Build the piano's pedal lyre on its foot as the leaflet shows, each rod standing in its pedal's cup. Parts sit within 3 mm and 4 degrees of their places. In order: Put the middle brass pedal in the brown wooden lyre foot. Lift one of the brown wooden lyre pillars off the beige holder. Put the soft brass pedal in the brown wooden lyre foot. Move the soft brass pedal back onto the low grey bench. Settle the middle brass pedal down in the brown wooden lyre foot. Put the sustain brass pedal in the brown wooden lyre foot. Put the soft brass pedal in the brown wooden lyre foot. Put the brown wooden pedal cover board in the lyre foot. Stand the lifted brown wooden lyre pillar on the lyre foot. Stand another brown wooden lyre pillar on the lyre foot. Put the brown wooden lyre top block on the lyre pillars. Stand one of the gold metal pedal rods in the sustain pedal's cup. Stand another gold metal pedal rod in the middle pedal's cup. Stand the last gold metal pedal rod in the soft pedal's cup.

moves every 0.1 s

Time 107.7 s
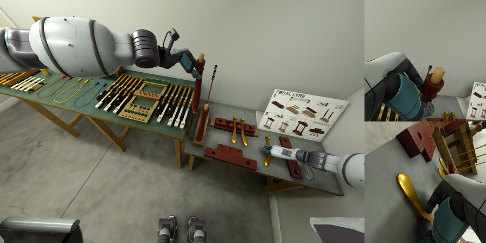C553 R646696338515586548407495537004t523539634i527574636m509554593e666558238 L515577381573568492489500401010t522464653i523422654m509444579e365531319

Ri501495500
Rt501504499i501498499m500500499
Rt501511496i501494496m500500496
Rt502516493i502489493
Rt502515493i502487493m500500496
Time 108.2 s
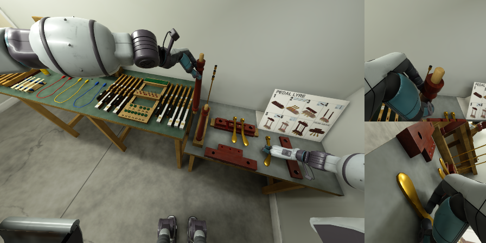C553 R646696338515586548407495537002t524541632i527573634m509554590e666558238 L515577381573568492489500401010t522464653i523422654m509444579e365531319

Rt502514494m500500496
Rm500500496
Rm500500496
Ri503486493m500500496
hold
